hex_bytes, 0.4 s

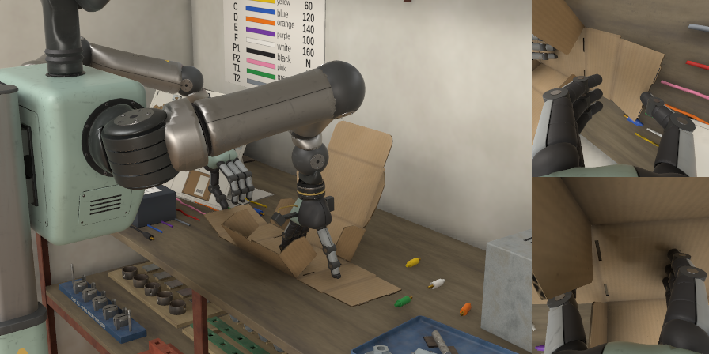R 94 723 1728, 3 100 4, -59 -1 81, 126, tips 0 -76 145, 23 74 147, 0 74 146, -23 74 147. L -87 675 1997, 32 88 -35, -59 48 65, 56, tips 0 39 145, 23 -34 146, 0 -34 146, -23 -34 146. Base. Camera 1591, 0 30 96, 100 1 0

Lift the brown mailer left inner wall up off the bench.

8008008008008008001268007F47FE80080080080080080080080080081171C7D763B7F97F5B528007D67F3800800800800800800800800800800800800
